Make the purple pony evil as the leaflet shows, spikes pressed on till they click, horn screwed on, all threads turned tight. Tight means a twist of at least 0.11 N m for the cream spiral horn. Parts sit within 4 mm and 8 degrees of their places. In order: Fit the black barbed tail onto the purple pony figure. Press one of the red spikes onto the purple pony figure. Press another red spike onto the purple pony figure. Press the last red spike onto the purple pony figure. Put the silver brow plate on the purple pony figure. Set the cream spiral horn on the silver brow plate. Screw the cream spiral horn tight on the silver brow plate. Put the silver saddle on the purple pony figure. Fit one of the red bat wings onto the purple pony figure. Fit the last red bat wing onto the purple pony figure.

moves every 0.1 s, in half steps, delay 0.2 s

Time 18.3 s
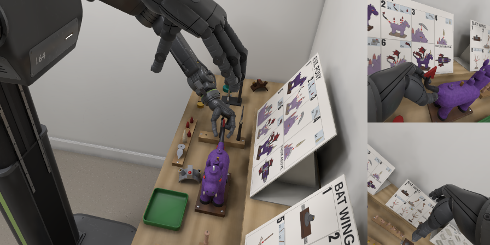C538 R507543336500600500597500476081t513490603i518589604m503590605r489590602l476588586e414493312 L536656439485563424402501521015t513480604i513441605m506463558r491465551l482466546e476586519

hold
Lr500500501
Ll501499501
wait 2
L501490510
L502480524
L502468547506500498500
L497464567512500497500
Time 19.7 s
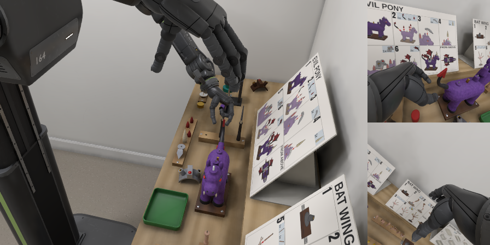C538 R507543336500600500597500476081t513490603i518589604m503590605r489590602l476588586e414493312 L535652451487572431402501521016t513480604i513440605m506463562r491466555l482467550e474577526

L442546553551502488500
L442546555553502488500
L442546553551502490500
L442546555553502490500
L444548552551502490500
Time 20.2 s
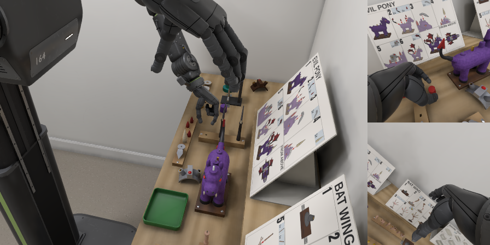C538 R507543336500600500597500476081t513490603i518589604m503590605r489590602l476588586e414494312 L524662463492591459402501522016t512480604i513440605m506463562r491466555l482467550e472572530

L445550550549502491500
L451550542543500491500
L465548530531500494500
L479544516e509524481
L489530507
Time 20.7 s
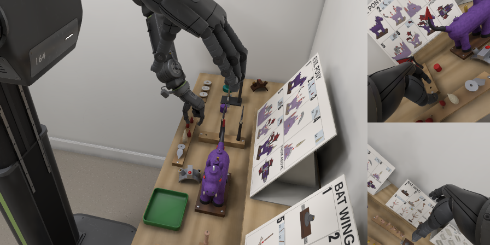C538 R507543336500600500597500476081t513490603i518589604m503590605r489590602l476588586e414494312 L514672474498600492403500523016t512480604i513440605m506463562r491466555l482467550e471573531

L496516501
hold
hold
L498500501
hold
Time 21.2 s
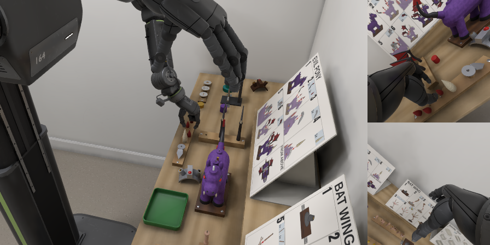C538 R507544336500600500597500476081t513490603i518589604m503590605r489590602l476588586e414493312 L512677476500600500403500523016t512480604i513440605m506463562r491466555l482467550e472576528

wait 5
L498488501
L499478504500502500500
L503476528500508500500
L511482555500518500500
L518494590500526500500
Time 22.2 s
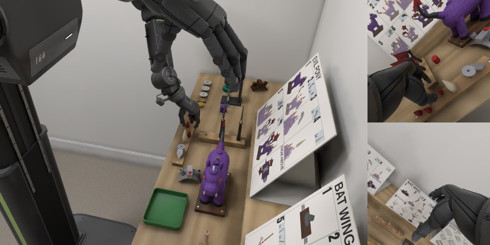C538 R507543336500600500597500476081t513490603i518589604m503590605r489590602l476588586e414493312 L512676477500600500403500523016t512480604i513440605m506463562r491466555l482467550e472576529

L523506610499534498500
L522518612500534500500
L519526601500532500500
L511530572
L503532541
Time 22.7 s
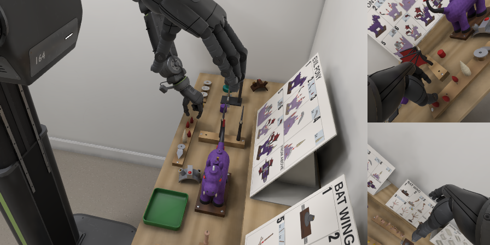C538 R507543336500600500597500476081t513490603i518589604m503590605r489590602l476588586e414493312 L515675490501600500407501537016t512480604i513440605m506463562r491466555l482467550e467570534

L498524517
hold
L496504501502500499500
hold
hold
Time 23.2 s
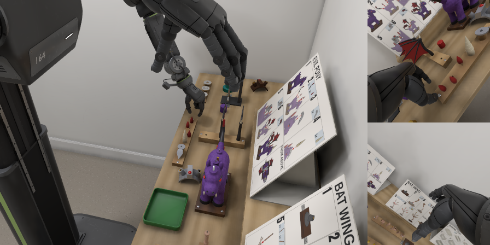C538 R507543336500600500597500476081t513490603i518589604m503590605r489590602l476588586e414493312 L517681501500600500412500547016t512480604i513440605m506463562r491466555l482467550e463575535

hold
hold
L497494497500496500500
L497488495500490500500
L493476489500480500500
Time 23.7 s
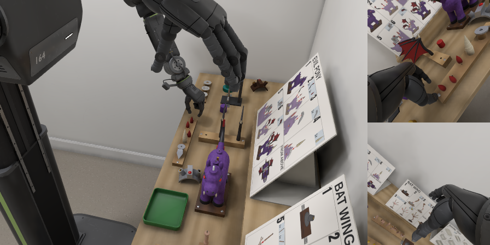C538 R507543336500600500597500476081t513490603i518589604m503590605r489590602l476588586e414493312 L517681501500600500412500547016t512480604i513440605m506463562r491466555l482467550e463575534

L491466488500470500500
L488464485500464500500
L486470485500462500500e511478503
L487492489500472500500
L492512494
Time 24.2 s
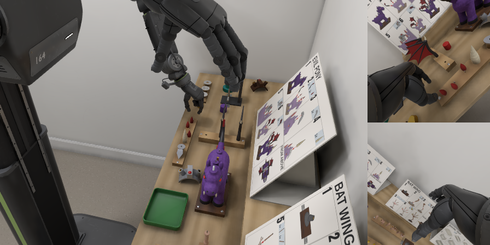C538 R507543336500600500597500476081t513490603i518589604m503590605r489590602l476588586e414493312 L516676499500600500405500532016t512480604i513440605m506463562r491466555l482467550e465570535

L495518497
hold
hold
hold
hold
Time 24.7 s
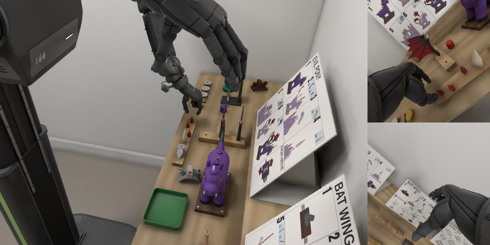C538 R507543336500600500597500476081t513490603i518589604m503590605r489590602l476588586e414494312 L515677498500600500403500523016t512480604i513440605m506463562r491466555l482467550e466571535

L498508501
L498516501
L498530501
L498536501
L496536501
L498530499
hold
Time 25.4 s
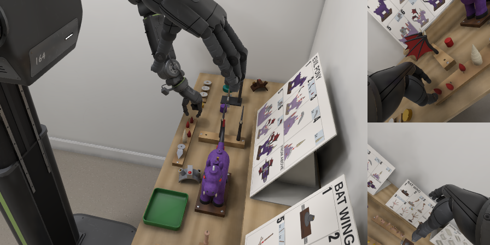C538 R507543336500600500597500476081t513490603i518589604m503590605r489590602l476588586e414494312 L515681498500600500403500523016t512480604i513440605m506463562r491466555l482467550e467574533

L498510499
L498502501
Lt500498500i499502500
Lt500496500i499504500
Li500504500
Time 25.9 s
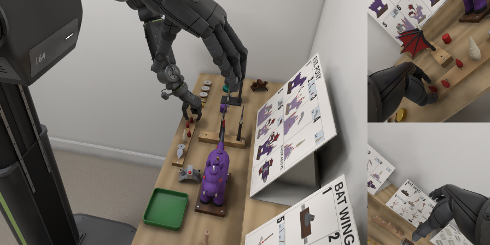C538 R507543336500600500597500476081t513490603i518589604m503590605r489590602l476588586e414494312 L515685498500600500403500523016t512480604i513440605m506463562r491466555l482467550e467577531

Lt500497500i500505500
Lt500497500i501505500
Lt500497500i500505500
Lt500497500i501505500
Lt500497500i500505500
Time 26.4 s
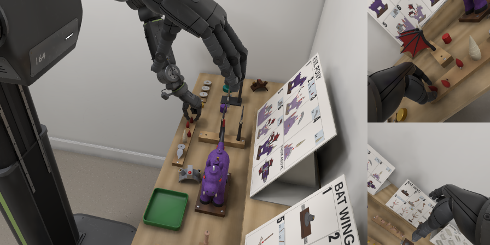C538 R507543336500600500597500476081t513490603i518589604m503590605r489590602l476588586e414494312 L515685498500600500403500523008t513476604i513447605m506463562r491466555l482467550e467577532

Lt500497500
Lt500497500
Lt500499500i501503499
Lt500495498i501507497m500500499r500500499l500500499
Lt500494498i501508497m500500497r500500497l500500498
Lt501493498i501508498
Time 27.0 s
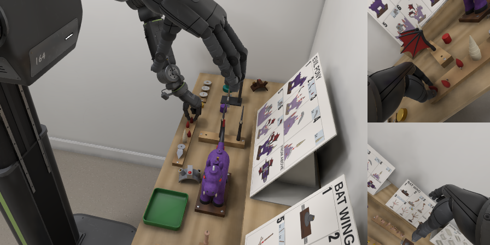C538 R507543336500600500597500476081t513490603i518589604m503590605r489590602l476588586e414494312 L515685498500600500403500523003t513473604i513451606m506463562r491466555l482467550e467577532

Lm500500497l500500498
L498500499m500500497r500500498l500500498
Lr500500498
Lm500500497r500500498l501500498
hold
